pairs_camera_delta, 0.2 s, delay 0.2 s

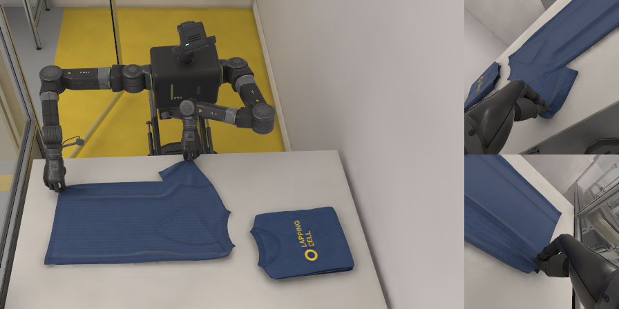R -669 129 1974, -7 64 76, 11 77 -63, 0, tips 14 45 124, 23 52 126, 4 53 126, -13 47 121, -27 49 109. L -192 11 2114, -8 64 77, -10 -77 63, 0, tips 13 -49 124, 21 -49 125, 4 -54 127, -13 -47 122, -28 -49 110. Base. Camera 2465, 8 -65 -76

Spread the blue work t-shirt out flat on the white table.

R: position x=+0 y=-3 z=+0 rotation rx=-0.2 ry=+0.0 rz=+0.0 thumb thumb_x=+5 thumb_y=+33 thumb_z=-18 index index_x=-5 index_y=-20 index_z=-9 middle middle_x=+1 middle_y=-10 middle_z=-6 ring ring_x=+0 ring_y=+0 ring_z=+0 little little_x=+0 little_y=+0 little_z=+0 | L: position x=+0 y=-2 z=+1 rotation rx=-0.1 ry=+0.1 rz=+0.0 thumb thumb_x=+7 thumb_y=-33 thumb_z=-18 index index_x=-2 index_y=+20 index_z=-9 middle middle_x=+0 middle_y=+13 middle_z=-6 ring ring_x=+0 ring_y=+1 ring_z=+0 little little_x=+0 little_y=+0 little_z=+0 | base forward=+0 left=+0 turn_left=+0.0
